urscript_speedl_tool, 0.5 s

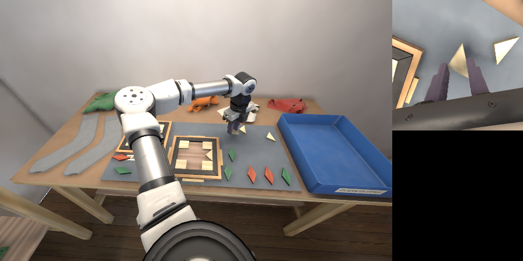R 165 481 489, 0 100 1, 80 -1 60, 28. Base. Camera 546, 0 71 71, 100 0 0

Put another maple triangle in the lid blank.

speedl(in_tool([0.089, -0.225, 0.000, 0.01, 0.00, -1.10]), a=5)
rq_move(196)
set_base([0.000, 0.000, 0.000])
